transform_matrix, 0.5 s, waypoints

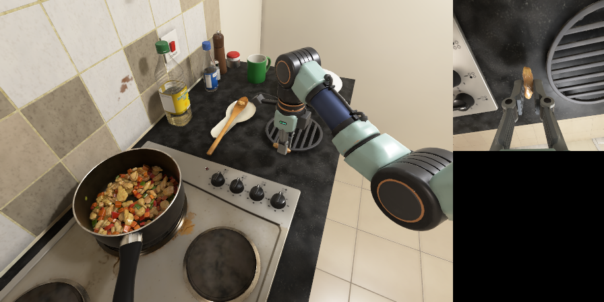R 387 -305 54, 0 0 -100, -17 -99 0, 14. Base. Camera 304 181 537, 34 -61 -72, -90 -43 -6
matrix: 0.986 -0.169 -0.001 0.387 -0.169 -0.986 0.000 -0.305 -0.001 0.000 -1.000 0.054; gripper: 0.014
base: 0.000 0.000 0.000

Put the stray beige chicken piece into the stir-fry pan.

matrix: 0.986 -0.168 -0.001 0.387 -0.168 -0.986 0.001 -0.305 -0.001 -0.001 -1.000 0.053; gripper: 0.013
base: 0.039 -0.010 0.000
